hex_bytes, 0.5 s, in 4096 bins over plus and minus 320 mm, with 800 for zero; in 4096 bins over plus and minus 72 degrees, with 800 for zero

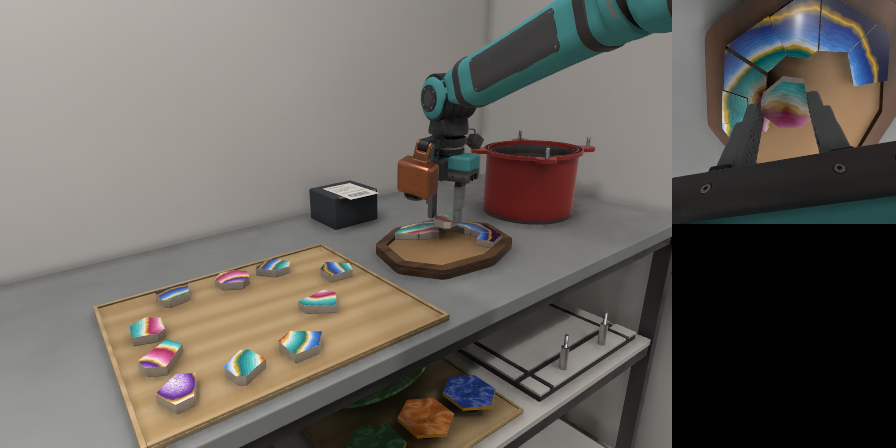R 201 297 881, 0 100 0, 78 0 -63, 43. Camera 359, -1 33 94, 100 4 0

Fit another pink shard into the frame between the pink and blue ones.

81F8128248067FF7F3B33
